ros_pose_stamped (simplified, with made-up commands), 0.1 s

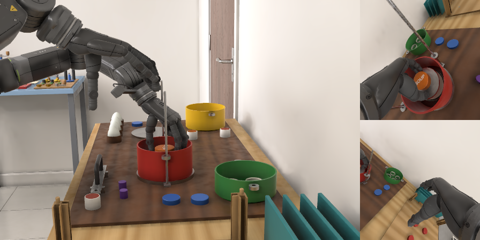R 469 -260 302, 25 5 -97, 95 17 26, 96, tips 15 -12 123, 21 106 124, 4 106 125, -13 107 122, -28 104 102. L 562 91 83, 1 1 -100, -87 50 0, 63, tips 15 -7 124, 24 -85 126, 6 -86 126, -10 -41 62, -22 -40 56. Base. Camera 496 -1108 456, 9 97 -24, 100 -9 -2
right_pose: {position: {x: 0.4685, y: -0.2603, z: 0.3018}, orientation: {x: 0.638, y: 0.759, z: 0.101, w: 0.081}}
right_gripper: {position: 0.0960}
right_thumb: {thumb_x: 0.0150, thumb_y: -0.0120, thumb_z: 0.1231}
right_index: {index_x: 0.0211, index_y: 0.1056, index_z: 0.1242}
right_middle: {middle_x: 0.0039, middle_y: 0.1063, middle_z: 0.1253}
right_ring: {ring_x: -0.0125, ring_y: 0.1067, ring_z: 0.1216}
right_little: {little_x: -0.0282, little_y: 0.1044, little_z: 0.1022}
left_pose: {position: {x: 0.5623, y: 0.0909, z: 0.0831}, orientation: {x: -0.501, y: 0.866, z: 0.001, w: 0.005}}
left_gripper: {position: 0.0635}
left_thumb: {thumb_x: 0.0150, thumb_y: -0.0072, thumb_z: 0.1244}
left_index: {index_x: 0.0239, index_y: -0.0855, index_z: 0.1256}
left_middle: {middle_x: 0.0064, middle_y: -0.0859, middle_z: 0.1256}
left_ring: {ring_x: -0.0099, ring_y: -0.0414, ring_z: 0.0616}
left_little: {little_x: -0.0216, little_y: -0.0398, little_z: 0.0561}
base: {forward: 0.0000, left: 0.0000, turn_left: 0.000}

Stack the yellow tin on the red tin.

right_pose: {position: {x: 0.4685, y: -0.2603, z: 0.3019}, orientation: {x: 0.637, y: 0.760, z: 0.101, w: 0.081}}
left_pose: {position: {x: 0.5620, y: 0.0908, z: 0.0990}, orientation: {x: -0.501, y: 0.866, z: 0.001, w: 0.005}}
left_gripper: {position: 0.0627}
left_thumb: {thumb_x: 0.0148, thumb_y: -0.0081, thumb_z: 0.1244}
left_index: {index_x: 0.0238, index_y: -0.0854, index_z: 0.1256}
left_middle: {middle_x: 0.0065, middle_y: -0.0855, middle_z: 0.1256}
left_ring: {ring_x: -0.0099, ring_y: -0.0414, ring_z: 0.0636}
left_little: {little_x: -0.0218, little_y: -0.0404, little_z: 0.0577}
